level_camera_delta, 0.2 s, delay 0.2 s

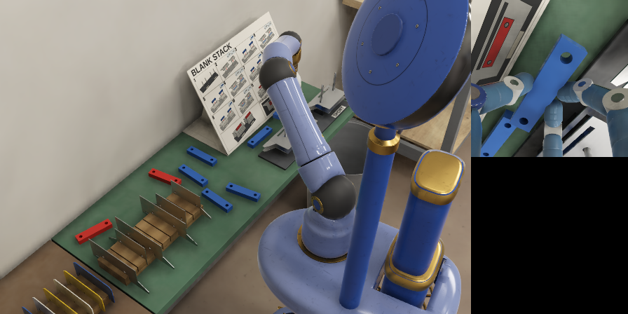R 156 1329 1597, 1 100 0, 82 -1 -57, 20, tips 0 -25 147, 10 10 143, -10 10 143. Base. Camera 1379, -1 70 72, 100 1 0

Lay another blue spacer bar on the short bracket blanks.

R500488501500500500485t500512496i497493497m504493497 B500500500
